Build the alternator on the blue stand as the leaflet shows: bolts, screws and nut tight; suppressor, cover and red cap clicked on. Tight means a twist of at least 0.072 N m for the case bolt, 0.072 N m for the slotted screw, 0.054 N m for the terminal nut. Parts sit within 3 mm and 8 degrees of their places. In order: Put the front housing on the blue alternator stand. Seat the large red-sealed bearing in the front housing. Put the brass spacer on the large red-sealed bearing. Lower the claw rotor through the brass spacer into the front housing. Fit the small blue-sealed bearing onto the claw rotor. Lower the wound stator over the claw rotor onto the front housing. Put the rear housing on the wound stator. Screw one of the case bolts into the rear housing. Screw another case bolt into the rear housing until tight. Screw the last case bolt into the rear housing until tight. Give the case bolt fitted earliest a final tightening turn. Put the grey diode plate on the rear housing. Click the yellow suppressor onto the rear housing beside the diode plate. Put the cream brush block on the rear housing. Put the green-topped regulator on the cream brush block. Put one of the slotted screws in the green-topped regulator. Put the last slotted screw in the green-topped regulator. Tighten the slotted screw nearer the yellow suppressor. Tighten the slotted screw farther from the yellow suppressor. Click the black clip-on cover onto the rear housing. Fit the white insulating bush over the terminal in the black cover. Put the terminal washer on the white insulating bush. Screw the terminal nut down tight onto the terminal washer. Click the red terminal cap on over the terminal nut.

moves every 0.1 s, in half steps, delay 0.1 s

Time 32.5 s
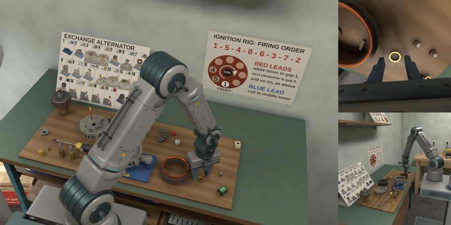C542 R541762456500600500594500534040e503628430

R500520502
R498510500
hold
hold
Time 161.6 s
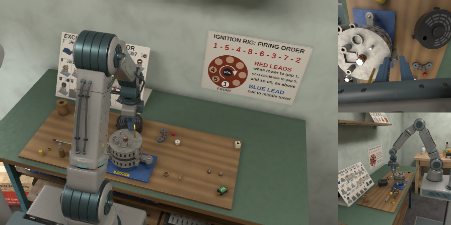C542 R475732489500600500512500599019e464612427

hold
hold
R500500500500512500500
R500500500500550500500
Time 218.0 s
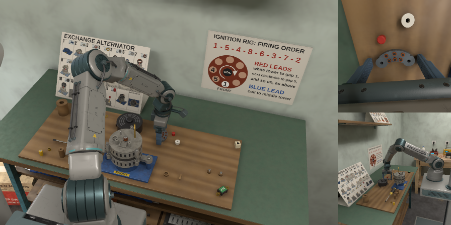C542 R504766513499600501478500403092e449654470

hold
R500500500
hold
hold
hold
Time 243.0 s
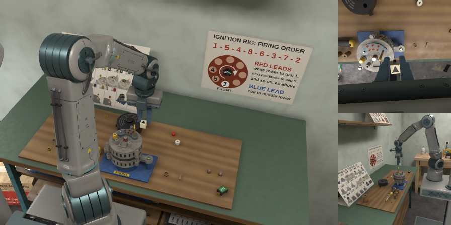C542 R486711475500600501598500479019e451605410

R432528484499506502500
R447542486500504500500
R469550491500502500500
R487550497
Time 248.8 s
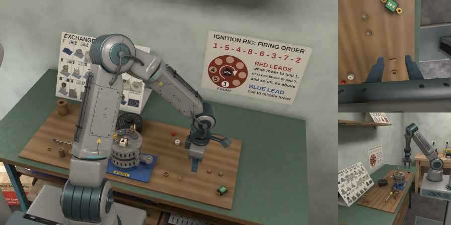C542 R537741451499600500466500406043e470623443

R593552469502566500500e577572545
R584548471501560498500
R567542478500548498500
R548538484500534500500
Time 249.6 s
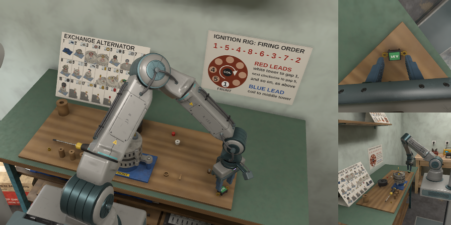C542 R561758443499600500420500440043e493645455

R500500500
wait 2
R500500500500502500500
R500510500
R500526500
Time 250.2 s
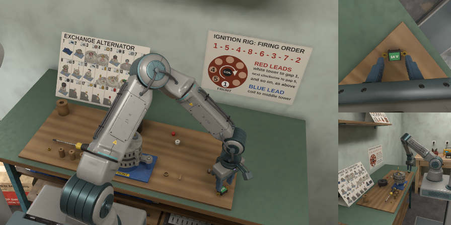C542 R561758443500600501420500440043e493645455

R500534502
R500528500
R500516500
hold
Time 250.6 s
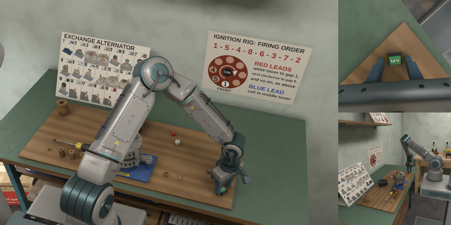C542 R561763444499600500420500440043e496648456

hold
hold
R500500500500500500472
hold
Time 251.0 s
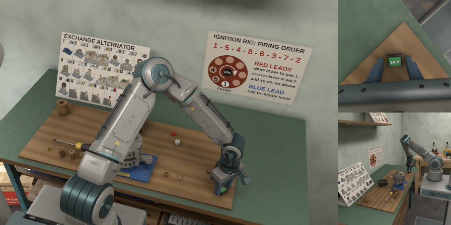C542 R561764444500600501420500440043e496648457

hold
hold
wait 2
R492476502502494500500
R481452505502486500500
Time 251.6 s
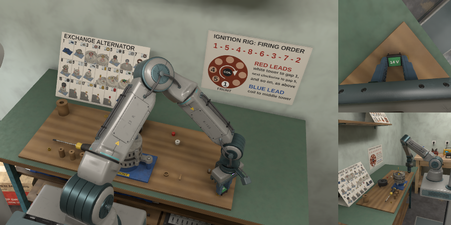C542 R561764444499600500420500440029e496648457

R453440511500468500500
R429442520498450500500e428438485
R412446526500438500500
R406448527500434500500
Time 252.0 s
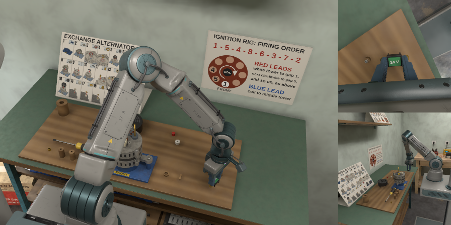C542 R550752446500600501439501421029e486638453

R403452526500432500500
R404456528498432500500
R402456528498432500500
R402456528498432500500
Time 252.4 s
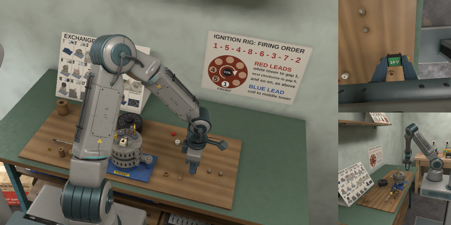C542 R530743451500600501483501401029e470623443

R403456526500432502500
R403456526500432502500e444456429
R404456528500432502500e451462426
R402456528498430500500
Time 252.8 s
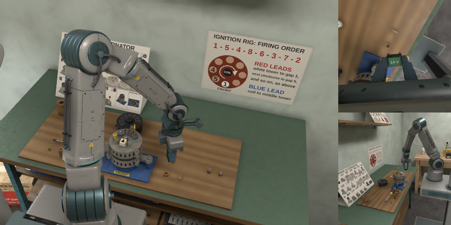C542 R510733456500600501532501405029e457612429

R402456528498430500500
R402458528500432500500
R404462528500432502500
R406468527500434502500
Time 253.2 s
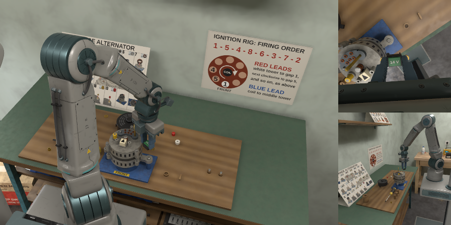C542 R489725462500600501573500432029e452606412

R417474524500442500500
R429480520500450500500
R448494515500462502500
R466510510499476502500
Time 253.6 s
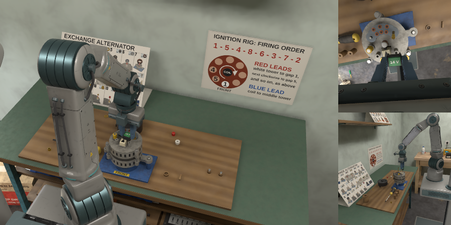C542 R473720466500600501594500466029e453604402

R483518504498488500500
R494518501500496500500
hold
hold
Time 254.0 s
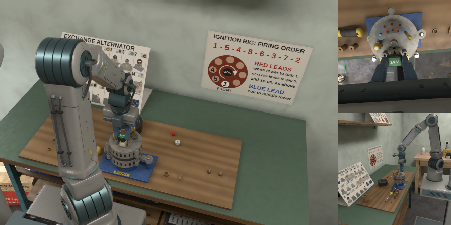C542 R469723466499600500597501474029e451604405

hold
R500500500
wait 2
R500502500
R500504500
R500506502
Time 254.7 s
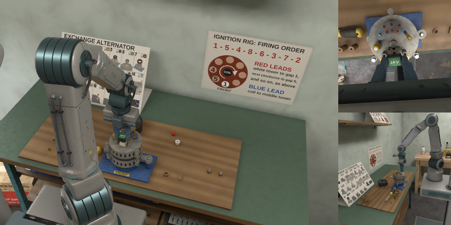C542 R469723466499600500596501474029e451604405

R500508502
R500512500
R500512500
R500512500
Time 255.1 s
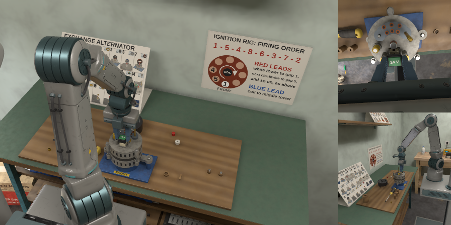C542 R469725467499600500596501474029e450605407

R500512500
R500500500
hold
hold
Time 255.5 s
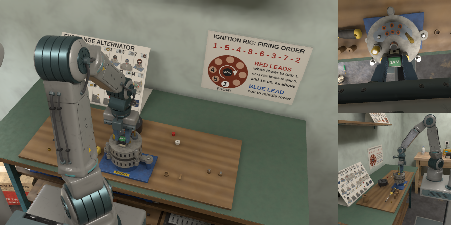C542 R469726467499600500596501474029e449605409

hold
hold
hold
hold
R500496500
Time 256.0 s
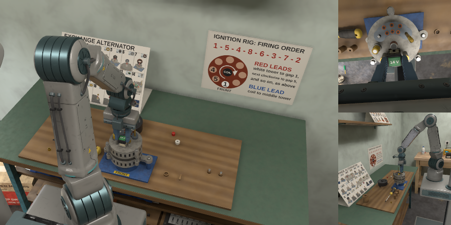C542 R469726467499600500596501474029e449605408

hold
R500496500
hold
R500502500
R501508498
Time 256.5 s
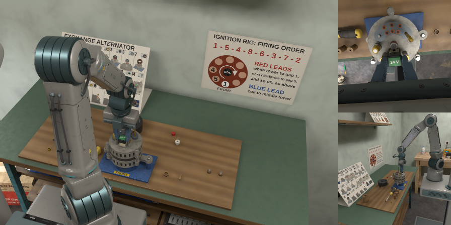C542 R469725467499600500596501474029e449605408

R501512498
R500512500
R500508500
R500500500
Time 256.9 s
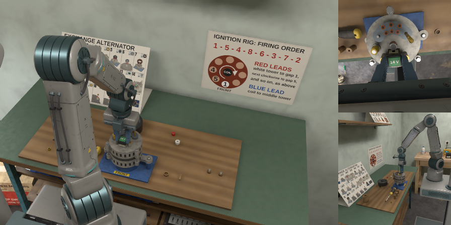C542 R469727467499600500596501474029e449605409

hold
hold
hold
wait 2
R500500500500500500510
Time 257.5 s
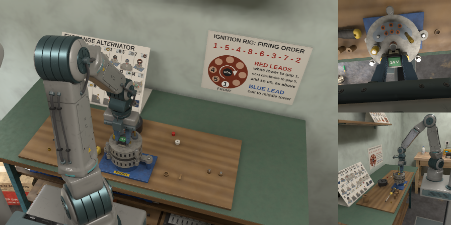C542 R469727467499600500596501474029e449605409

hold
hold
R500492500
R500480500
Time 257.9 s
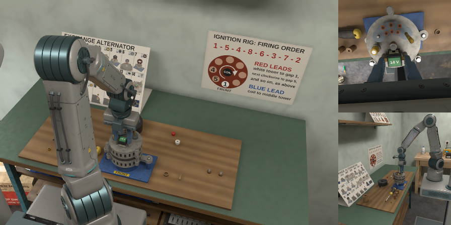C542 R469727467499600500596501474039e449605409

R510470500500498500500
R526466498500494500500
R555480499500486500500
R582502497500480500483
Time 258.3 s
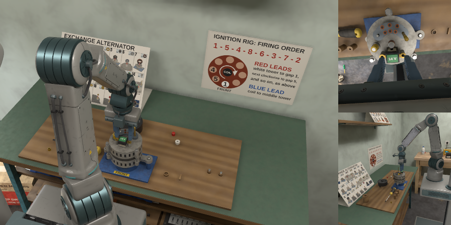C542 R472722466499600500597501475039e451604405

R600524496500476500500
R606536495500474500500
R606546495500474500500
R604550495500474498500
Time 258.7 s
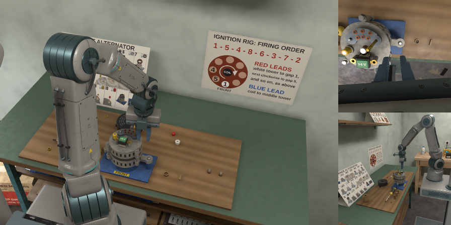C542 R490725466499600500600501491022e454607414

R604550495500474498500
R604550495500474500500e558538570
R603550493500474500500e567542562
R602552496502474500500e574542552
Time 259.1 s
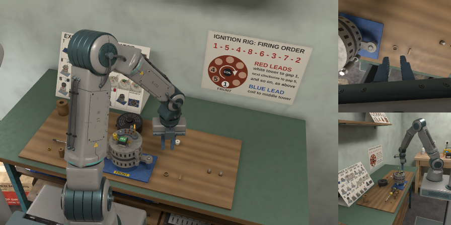C542 R512736466499600500600501510022e463614430

R602550496501474498500
R603550493501474498500
R598548495500476500500
R591544494500478500500
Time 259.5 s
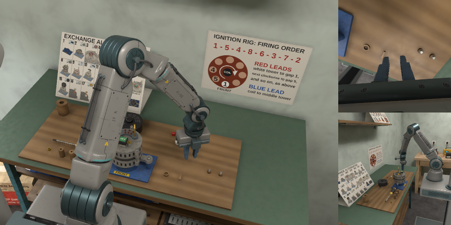C542 R533746465500600500596500528022e479623440

R575540496502482500500
R557538496501486498500
R533530498
R513524501500496500500
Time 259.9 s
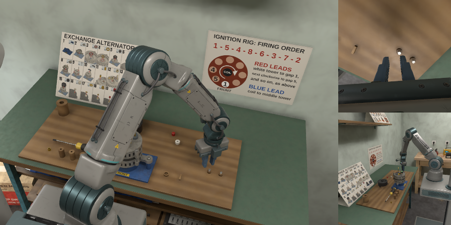C542 R549755465499600500591501541022e494632443

R502514501
hold
R500500500
hold
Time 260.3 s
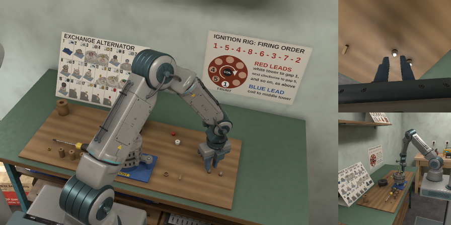C542 R551758465499600500591501542022e496635444

hold
R500510500
R500524502e505516513
R500528502
R500522502
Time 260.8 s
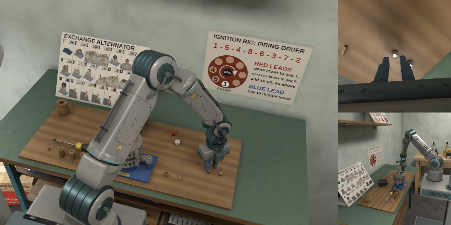C542 R551761465499600500591500542022e497636445

R500510500
hold
hold
R500500500500500498478
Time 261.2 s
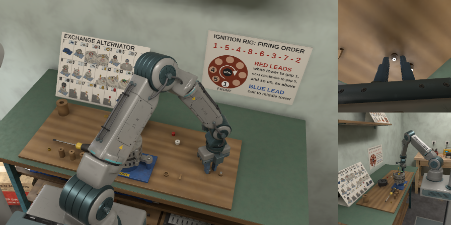C542 R551764465499600500591501542022e498638447

hold
R500500500500500500500
hold
hold
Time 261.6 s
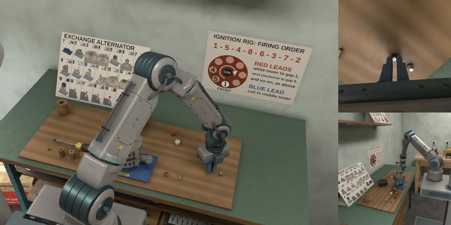C542 R551764465500600500591500542008e498638447

hold
R498490500
R496476501
R484458500500494500500
R465448500500488500500
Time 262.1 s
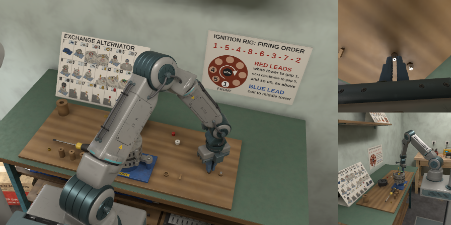C542 R551761465500600500591500542008e497636446

R438444501500478500500
R414446502500472500500
R402446503500468500500
R400446502498466500500
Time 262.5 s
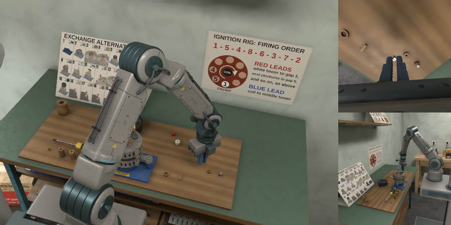C542 R539751465500600501584500554008e487626440

R400446502499466502500e427450456
R400448504500466502500
R400448504500466500500
R400446502498466500500
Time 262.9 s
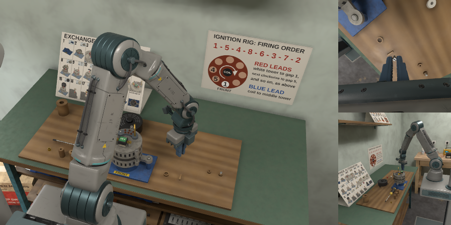C542 R519740465500600501568500573008e472615430

R400446502498466500500
R400448504500468502500
R402450503500468502500
R408452502498470500500
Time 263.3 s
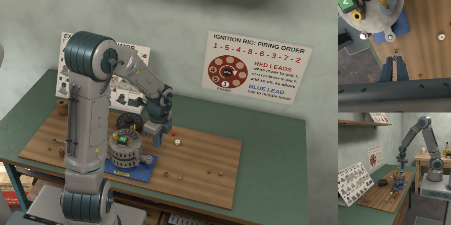C542 R498729465500600500549499587008e462607415

R420456503498474500500
R435466502500478502500
R451484502500484502500
R466502502500488500500
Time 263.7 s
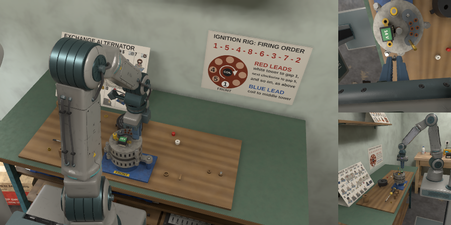C542 R481720465500600500531500595008e458604403

R482514502
R494516501
R500510500500500502500
hold
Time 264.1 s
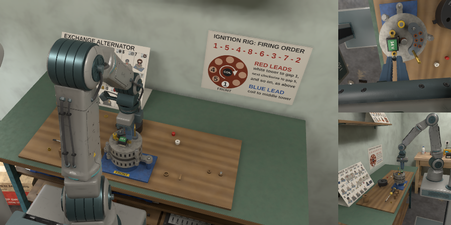C542 R476721465500600500526500597008e457604403

hold
hold
hold
R502502500
R500504498
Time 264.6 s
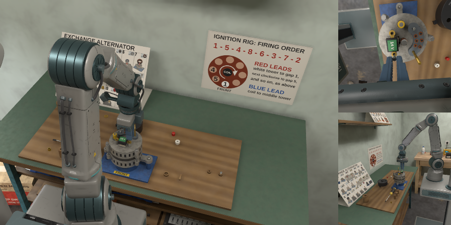C542 R476722465500600500526500597008e457604403

R500508498
R500510500
R500512500
R500512500
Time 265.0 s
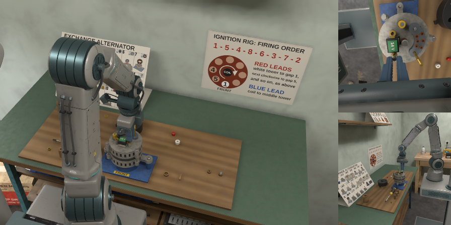C542 R476723465500600500526500597008e457604404

R500512500
R500512500
R500512500
R500510500
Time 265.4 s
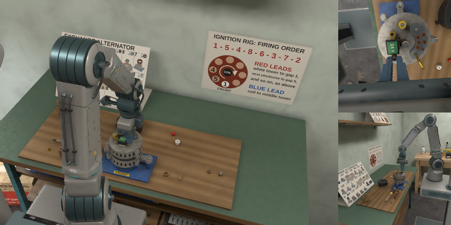C542 R476726465500600500526500597008e457605406

R502508500
R500500500
hold
hold
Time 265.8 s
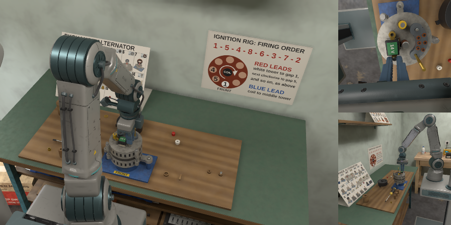C542 R476727465500600500526500597008e457605407

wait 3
R500500500500500500510
R500500500500500500507
hold
R500494500
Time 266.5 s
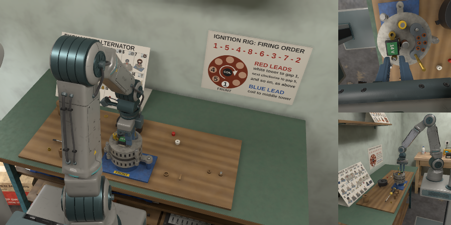C542 R476727465500600500526500597016e457605407

R502484500
R508476498500504500500
R516474498500508500500
R539488499500520500500
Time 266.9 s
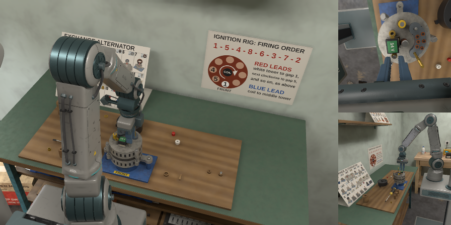C542 R477724465500600500527500596015e458604405

R565512496500534500507
R585532494500544500500
R595538493500550500500
R599540494500552500500
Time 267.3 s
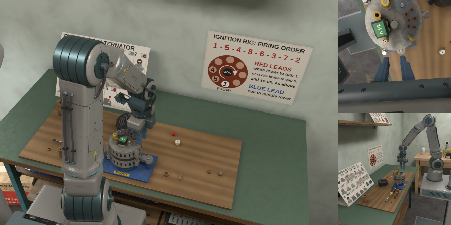C542 R489725465500600500547500588022e460605409

R599540494500554498500
R599540494500554498500
R599540492500552500500
R599540492500552500500
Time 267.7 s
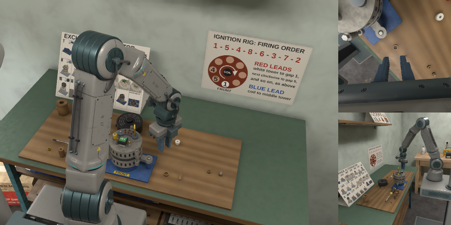C542 R509734464500600500576500564022e467610422

R599540492500552498500e550542560
R597540493500552498500e551546557
R598540495500552500500e558550552
R599540494502552500500e562552544
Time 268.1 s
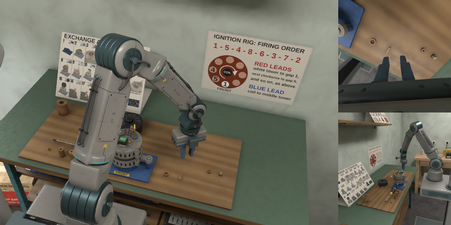C542 R529742463500600500595501532022e477619435

R601540492501552498500
R593538492500550498500
R583536494500546500500
R569532495500536500500
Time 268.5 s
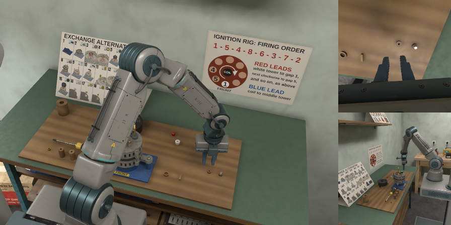C542 R550750462499600500600501495022e490630444

R550530496501526498500
R531528499501516498500
R512522499
R504512501500502500500
